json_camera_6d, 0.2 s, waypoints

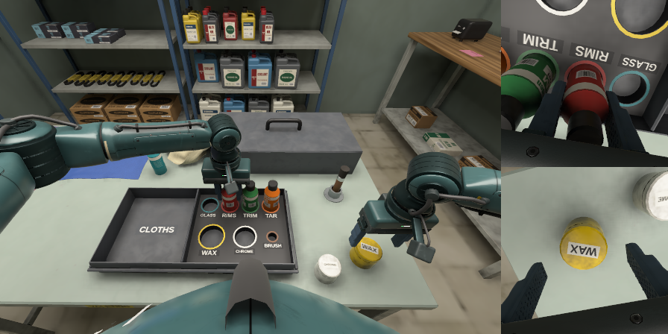R 276 162 473, 0 70 71, -100 0 0, 85. L -58 77 584, -1 70 71, -100 -2 0, 40. Base. Head 0 45. Camera 539, 0 -71 -71
{"right": {"position": [0.276, 0.162, 0.473], "rotation": [-0.006, 0.711, -0.703, -1.000, -0.004, 0.005], "gripper": 0.085}, "left": {"position": [-0.058, 0.077, 0.584], "rotation": [-0.015, 0.712, -0.702, -1.000, -0.017, 0.003], "gripper": 0.040}, "base": [0.000, 0.000, 0.000], "head": [0.000, 0.786]}

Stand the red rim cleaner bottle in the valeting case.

{"right": {"position": [0.276, 0.162, 0.473], "rotation": [-0.006, 0.711, -0.703, -1.000, -0.004, 0.005], "gripper": 0.085}, "left": {"position": [-0.058, 0.077, 0.584], "rotation": [-0.014, 0.713, -0.701, -1.000, -0.017, 0.003], "gripper": 0.050}, "base": [0.000, 0.000, 0.000], "head": [-0.001, 0.784]}
